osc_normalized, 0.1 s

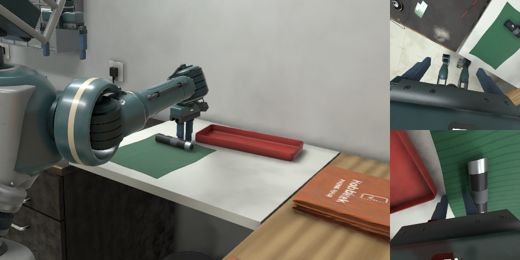R 626 -237 13, 1 0 -100, -95 31 -1, 35. L 429 83 297, 0 0 -100, 0 -100 0, 110. Base. Camera -761 -656 509, 92 25 -30, 28 -96 5

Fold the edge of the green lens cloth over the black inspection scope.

[0.000, 0.000, -0.004, 0.000, 0.000, 0.000, 0.36, 0.000, 0.000, 0.000, 0.000, 0.000, 0.000, -1.00, 0.000, 0.000, 0.000]
